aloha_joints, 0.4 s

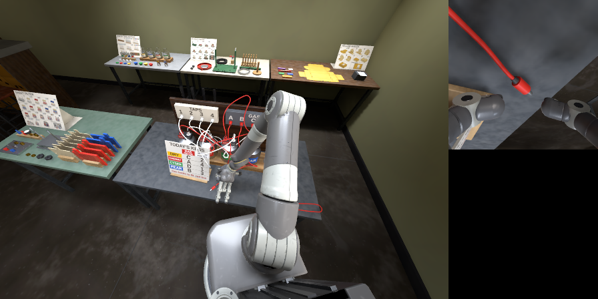R joints 24 56 20 121 -133 -18 -46, 469 94 818, -2 47 -88, -100 3 4, 38, tips 0 -32 158, 30 124 157, 0 30 160, -30 125 157. Torso joints 864. Base. Camera 16 142 1728, 62 -12 -77, -19 -98 0
[0.423, 0.978, 0.351, 2.106, -2.330, -0.321, -0.807, 0.25, 0.000, -0.032, 0.158, 0.030, 0.124, 0.157, 0.000, 0.030, 0.160, -0.030, 0.125, 0.157, 0.864, 0.000, 0.000, 0.000]

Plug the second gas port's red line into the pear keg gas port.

[0.413, 0.984, 0.352, 2.106, -2.329, -0.298, -0.812, 0.25, 0.000, -0.032, 0.158, 0.030, 0.125, 0.157, 0.000, 0.029, 0.160, -0.030, 0.125, 0.157, 0.864, 0.000, 0.000, 0.000]
